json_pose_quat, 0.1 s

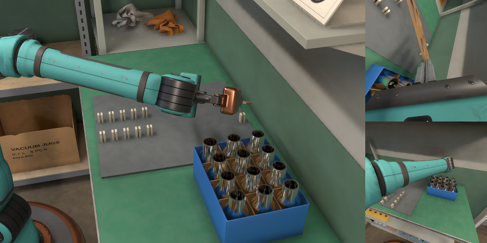R 679 -95 276, 43 73 -53, 27 46 85, 2. Base. Camera 389 -1082 937, 20 78 -59, 97 -25 0
{"arm": {"position": [0.679, -0.095, 0.276], "rotation": [0.126, 0.228, 0.846, 0.466], "gripper": 0.002}, "base": [0.000, 0.000, 0.000]}

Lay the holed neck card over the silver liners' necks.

{"arm": {"position": [0.675, -0.137, 0.271], "rotation": [0.220, 0.339, 0.767, 0.498], "gripper": 0.000}}
